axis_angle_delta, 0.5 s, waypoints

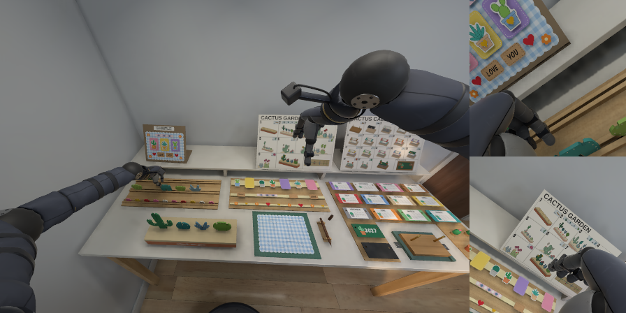R 486 -149 467, 0 0 -100, 100 0 0, 96, tips 15 -12 123, 21 106 124, 4 106 125, -13 107 122, -28 104 102. L 628 434 88, 0 0 -100, -100 -9 0, 5, tips 15 -32 124, 16 -61 125, 7 -43 74, -10 -40 66, -22 -39 59. Base. Head 5 41. Camera 134 7 728, 75 6 -66, 8 -100 0

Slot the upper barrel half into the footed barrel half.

right position: 0.0 0.0 0.0
left position: -0.1 -0.1 -3.3; rotation: 0.99 0.14 0.02 0.5; gripper: 0.5; thumb: 0.0 0.0 0.0; index: 0.0 -0.1 0.0; middle: 0.0 0.0 0.0; ring: 0.0 0.0 -0.1; little: 0.0 0.0 0.0
base: 0.0 0.0 0.0
head: 0.1 0.1
